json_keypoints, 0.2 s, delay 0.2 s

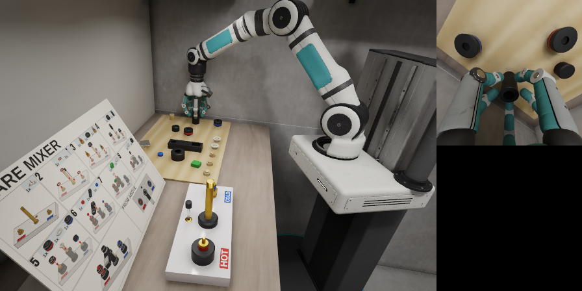R 479 -445 59, 0 0 -100, 90 -43 0, 43, tips 0 -29 146, 28 -9 147, 17 24 146, -17 23 147, -28 -9 146. Base. Camera 577 654 501, -17 -86 -48, -99 15 7
{"arm": {"points": [479.5, -445.1, 179.2, 451.0, -431.8, 59.2, 507.9, -458.5, 59.2], "thumb": [0.0, -29.5, 146.5], "index": [27.6, -9.2, 146.5], "middle": [17.5, 24.1, 146.5], "ring": [-17.0, 23.5, 146.6], "little": [-27.9, -9.0, 146.5]}, "base": [0.0, 0.0, 0.000]}

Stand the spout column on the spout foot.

{"arm": {"points": [480.0, -445.2, 154.1, 456.7, -434.3, 34.1, 503.4, -456.3, 34.1], "thumb": [0.0, -24.1, 147.1], "index": [21.3, -6.8, 146.1], "middle": [14.1, 20.2, 146.6], "ring": [-13.6, 18.5, 146.8], "little": [-21.6, -7.6, 146.1]}, "base": [0.0, -0.1, 0.000]}
